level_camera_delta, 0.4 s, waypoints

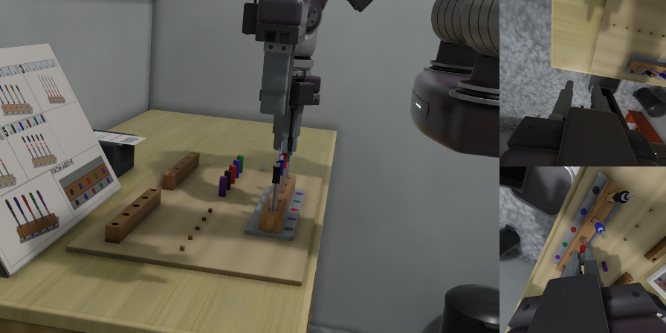R 83 234 1071, 0 100 0, -84 0 -54, 10. L 41 113 755, 0 100 0, 17 0 99, 34. Base. Camera 369, 2 25 97, 100 -9 0

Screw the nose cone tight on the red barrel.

R500501500500605500490 L500500500 B500500500
